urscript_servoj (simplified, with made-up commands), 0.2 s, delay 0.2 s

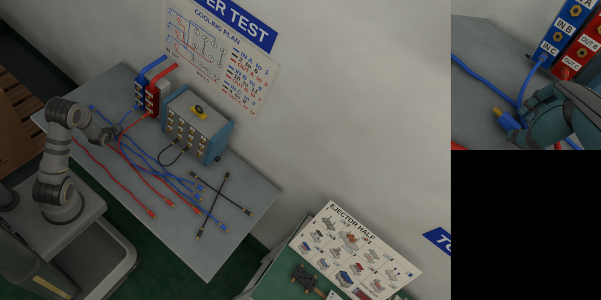R joints -30 37 -7 129 2 -29 29, 445 180 22, 6 27 -96, 100 1 7, 24, tips 13 22 105, 17 58 105, 3 58 105. Torso joints 574. Base. Camera -60 -570 1392, 50 19 -84, 61 -77 19
servoj([-0.5307, 0.6401, -0.1231, 2.2599, 0.0337, -0.5105, 0.4995])
rq_move(180)
set_thumb([0.013, 0.022, 0.105])
set_index([0.017, 0.058, 0.105])
set_middle([0.003, 0.058, 0.105])
set_torso([0.574])
set_base([0.000, 0.000, 0.0000])

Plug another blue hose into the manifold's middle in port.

servoj([-0.6647, 0.4794, -0.2352, 2.3555, 0.2977, -0.4233, 0.4235])
rq_move(181)
set_thumb([0.013, 0.021, 0.104])
set_index([0.017, 0.057, 0.105])
set_middle([0.003, 0.057, 0.105])
set_base([0.000, 0.000, 0.0001])
